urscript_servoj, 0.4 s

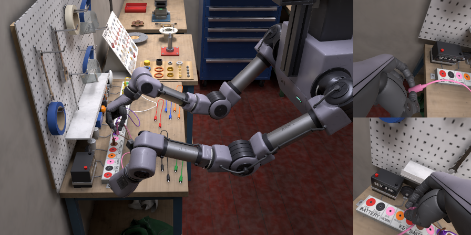R joints 40 -5 80 1 -80 19, 684 -197 158, 5 28 -96, 98 -19 -1, 3, tips 15 37 124, 21 53 125, 5 56 126, -12 43 56, -28 40 51. L joints 47 -8 64 20 -88 36, 669 81 138, -26 -66 -70, -89 -12 44, 1, tips 16 -34 109, 22 -55 109, 5 -45 63, -12 -43 55, -28 -41 51. Torso joints 523. Base. Camera 679 994 1000, -16 -81 -56, -98 19 0
servoj([0.6916, -0.0904, 1.3964, 0.0230, -1.4041, 0.3231]) # right
rq_move(248) # right
set_thumb([0.015, 0.037, 0.124]) # right
set_index([0.021, 0.053, 0.125]) # right
set_middle([0.005, 0.056, 0.126]) # right
set_ring([-0.012, 0.043, 0.056]) # right
set_little([-0.028, 0.040, 0.051]) # right
servoj([0.8210, -0.1380, 1.1162, 0.3488, -1.5385, 0.6344]) # left
rq_move(252) # left
set_thumb([0.016, -0.034, 0.109]) # left
set_index([0.022, -0.055, 0.109]) # left
set_middle([0.005, -0.045, 0.063]) # left
set_ring([-0.012, -0.043, 0.055]) # left
set_little([-0.028, -0.041, 0.051]) # left
set_torso([0.523])
set_base([0.000, 0.000, 0.0000])

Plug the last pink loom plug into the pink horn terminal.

servoj([0.7020, -0.0502, 1.1969, -0.3290, -1.2811, 0.5387]) # right
rq_move(255) # right
set_thumb([0.017, 0.056, 0.116]) # right
set_index([0.020, 0.043, 0.121]) # right
set_middle([0.005, 0.044, 0.120]) # right
set_ring([-0.012, 0.042, 0.056]) # right
set_little([-0.027, 0.040, 0.051]) # right
servoj([0.8625, -0.2045, 0.9170, 0.4567, -1.3838, 0.6882]) # left
rq_move(255) # left
set_thumb([0.017, -0.041, 0.106]) # left
set_index([0.021, -0.048, 0.105]) # left
set_ring([-0.012, -0.042, 0.056]) # left
set_base([0.000, 0.000, 0.0001])
